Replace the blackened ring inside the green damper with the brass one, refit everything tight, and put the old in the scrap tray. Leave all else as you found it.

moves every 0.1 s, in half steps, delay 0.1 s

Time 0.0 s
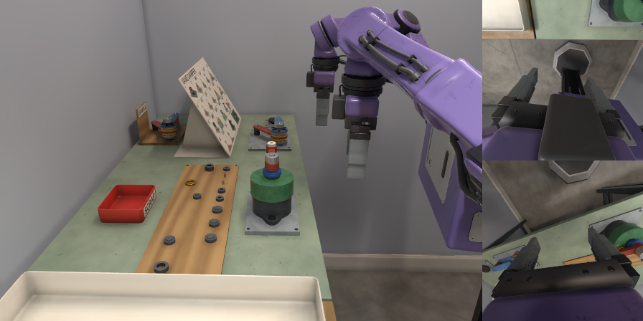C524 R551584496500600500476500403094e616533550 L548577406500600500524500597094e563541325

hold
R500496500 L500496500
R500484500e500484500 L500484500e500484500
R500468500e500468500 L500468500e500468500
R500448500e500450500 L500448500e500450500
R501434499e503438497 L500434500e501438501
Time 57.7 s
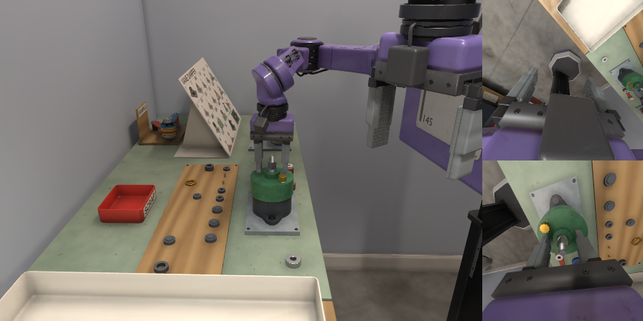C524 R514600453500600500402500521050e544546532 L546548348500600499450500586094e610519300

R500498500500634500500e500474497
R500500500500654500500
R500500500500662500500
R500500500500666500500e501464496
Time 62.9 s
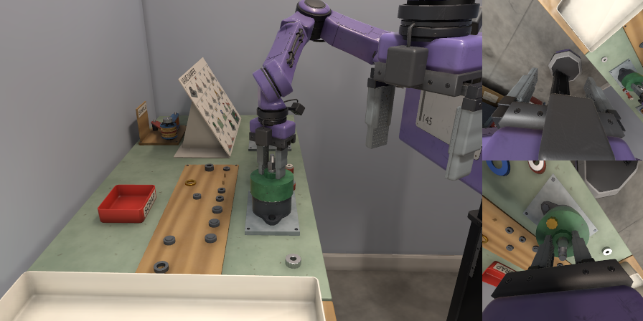C524 R514604453500600500586500449037e546522526 L546548348500600500450500586094e610519300

R501498501500334500500
R501498501500334500500e495546514
R501498501500332500500
R501498501500334500500e496544510
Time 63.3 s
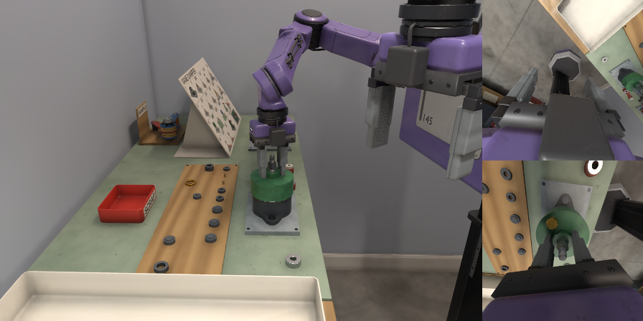C524 R514604453500600500590500544037e545531529 L546548347500600500450500586094e610519300

R501498501500334500500
R501498501500334500500
R501498501500334500500e497538506
R501498501500334500500
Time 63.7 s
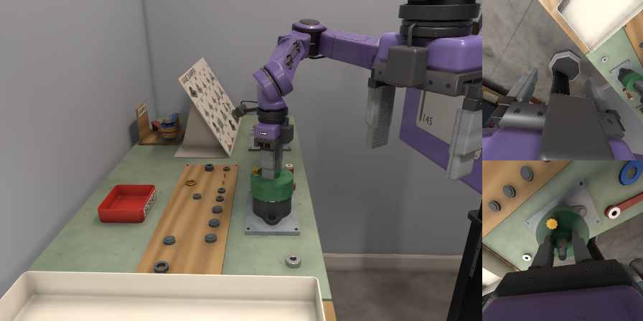C524 R514603453500600500524500597037e545536531 L546548347500600500450500586094e610519300

R501500501500334500500
R501500501500334500500e499536504
R501498501500334500500
R501498501500336500500e499536501
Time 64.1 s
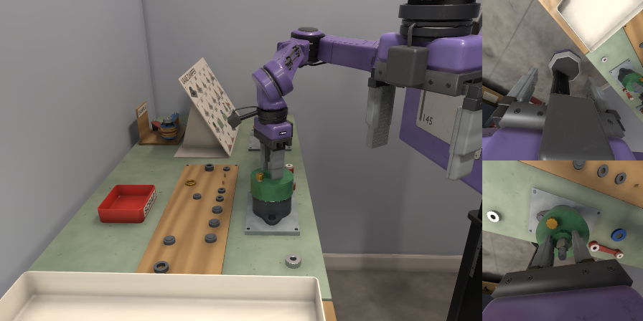C524 R514603453500600500441500581037e544542531 L546548347500600500450500586094e610519300

R501498501500352500500
R501500501500376500500
R501500501500418500500
hold
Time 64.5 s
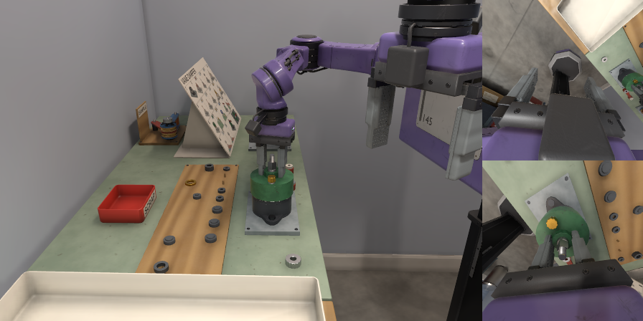C524 R514603453500600500403500523037e544546532 L546548347500600500450500586094e610519300

R501500501500482500500
hold
hold
hold
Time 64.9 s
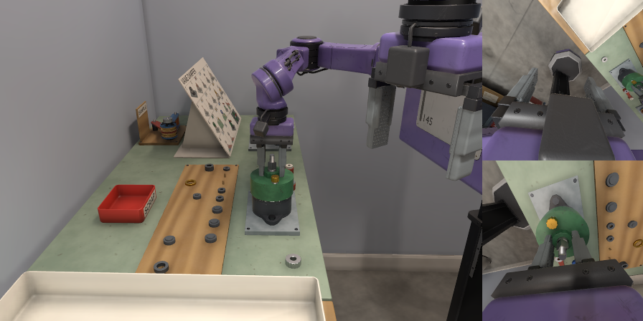C524 R514603453500600500401500515037e544546532 L546548347500600500450500586094e610519300

R501500501500500500513
hold
hold
hold
R500496500
